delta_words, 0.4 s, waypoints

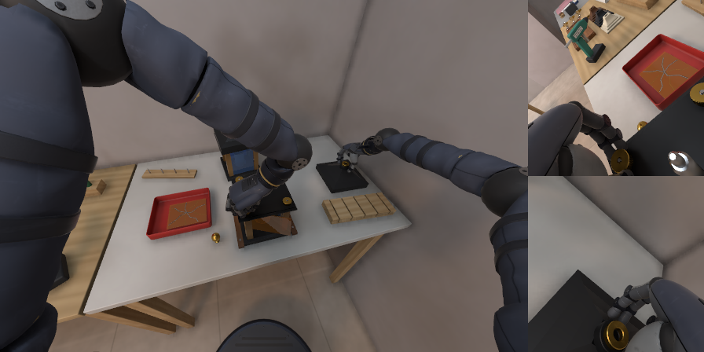R 351 513 584, 1 100 1, -27 -1 96, 47, tips 15 16 124, 24 77 126, 7 78 125, -10 40 66, -22 39 60. L -49 410 284, -1 100 0, 99 0 14, 18, tips 16 -30 124, 23 -64 125, 6 -63 124, -10 -43 56, -22 -42 51. Base. Head 0 45. Camera 589, 0 70 71, 100 0 0

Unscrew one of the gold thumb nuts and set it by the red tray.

R left 1 away 1 tipaway 0 close 1t500500500m500500500r500500500l500500500 L left 2 up 1 away 1 ccw 3 open 6t500504500i501497500m499496500r500500500l500500501 B500500500
